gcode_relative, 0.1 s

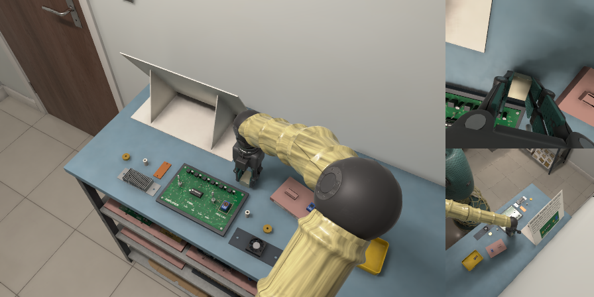R 760 -217 33, 0 -1 -100, -30 -95 1, 33. Base. Camera 129 -306 997, 59 15 -79, 22 -98 -3

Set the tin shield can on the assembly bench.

G91 G1 X0.4 Y-0.4 Z-0.4 A0.0 B0.0 C0.0 S43.7
